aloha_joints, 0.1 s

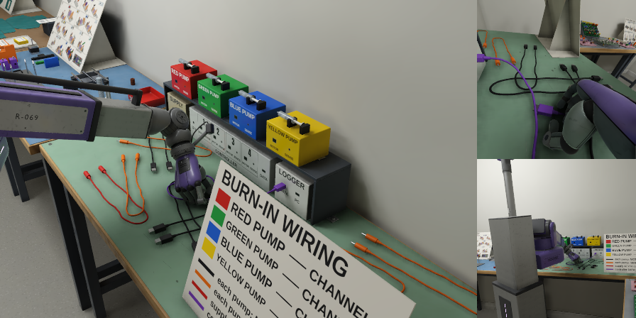R joints -31 67 127 -44 -84 158, 603 154 798, 45 -13 -88, -27 -96 0, 10, tips 17 27 104, 17 68 105, 6 36 87, -8 31 78, -18 32 71. Torso joints 704. Base. Camera 483 -861 1530, 16 84 -51, 98 -20 -1
[-0.543, 1.173, 0.127, -0.761, -1.465, 2.752, 0.11, 0.017, 0.027, 0.104, 0.017, 0.068, 0.105, 0.006, 0.036, 0.087, -0.008, 0.031, 0.078, -0.018, 0.032, 0.071, 0.704, 0.000, 0.000, 0.000]

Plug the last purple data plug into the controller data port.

[-0.543, 1.176, 0.116, -0.780, -1.429, 2.709, 0.11, 0.017, 0.027, 0.104, 0.017, 0.068, 0.105, 0.006, 0.036, 0.086, -0.008, 0.031, 0.078, -0.018, 0.032, 0.071, 0.704, 0.000, 0.000, 0.000]
